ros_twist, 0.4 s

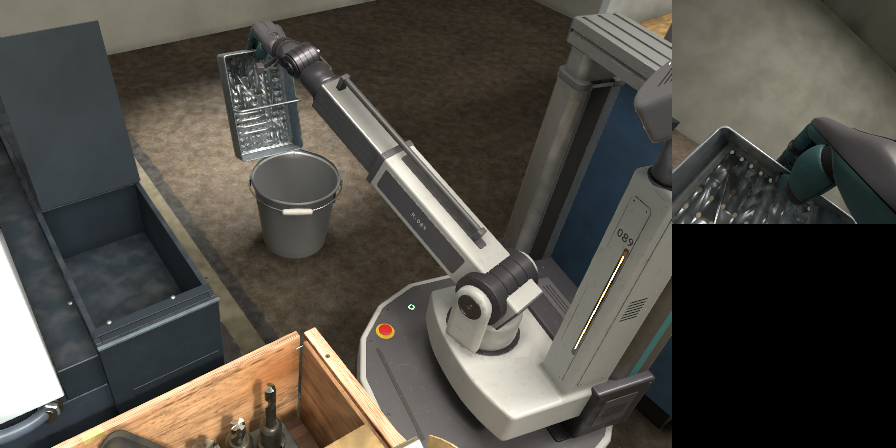R 360 -798 734, 20 -69 -70, 13 -69 71, 0, tips 15 38 122, 21 50 120, 4 52 122, -12 50 118, -27 63 107. Camera 708 667 1455, -30 -69 -66, -94 34 6

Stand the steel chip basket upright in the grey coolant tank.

twist: {linear: {x: 0.177, y: 0.149, z: 0.049}, angular: {x: 0.28, y: 0.05, z: 0.06}}
gripper: {position: 0.000}
thumb: {thumb_x: 0.000, thumb_y: 0.000, thumb_z: 0.000}
index: {index_x: 0.000, index_y: 0.000, index_z: 0.000}
middle: {middle_x: 0.000, middle_y: 0.000, middle_z: 0.000}
ring: {ring_x: 0.000, ring_y: 0.000, ring_z: 0.000}
little: {little_x: 0.000, little_y: 0.000, little_z: 0.000}
